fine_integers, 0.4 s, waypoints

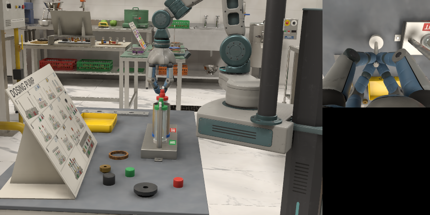R 414 -38 142, 0 0 -100, 28 96 0, 6, tips 0 -13 157, 12 0 157, 0 13 157, -13 0 157. Base. Camera -407 1343 463, 49 -84 -24, -86 -51 3
41443,-3764,14217,4402,31086,-5,648,0,-1259,15707,1233,0,15730,0,1290,15699,-1315,0,15700,0,0,0

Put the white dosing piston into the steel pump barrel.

41472,-3756,18337,4402,31086,-6,0,0,-240,15188,-373,0,14825,0,-235,14806,285,0,14800,4,3,-4
